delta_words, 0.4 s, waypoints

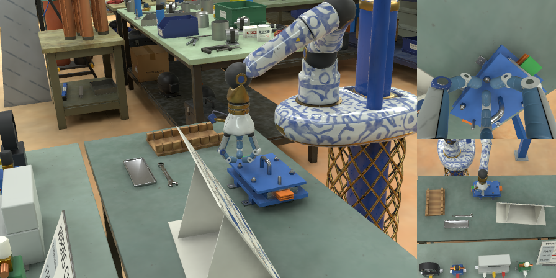R 60 621 1364, -1 100 -1, 90 2 44, 18, tips 0 -18 133, 14 8 132, -15 8 133. Base. Camera 703, -2 37 93, 100 5 0

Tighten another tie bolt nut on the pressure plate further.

R down 3 away 1 tipaway 0 open 1i500500500m500500500
